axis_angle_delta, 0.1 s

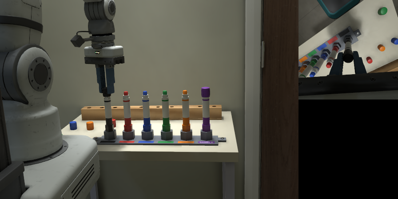R 394 -79 155, 0 0 -100, 46 89 0, 21. Base. Camera -590 -374 353, 96 17 -23, 16 -99 -5

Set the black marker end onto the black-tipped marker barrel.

position: 0.0 0.0 -0.2; rotation: 0.00 0.00 -1.00 14.0; gripper: 1.5
base: 0.0 0.0 0.0
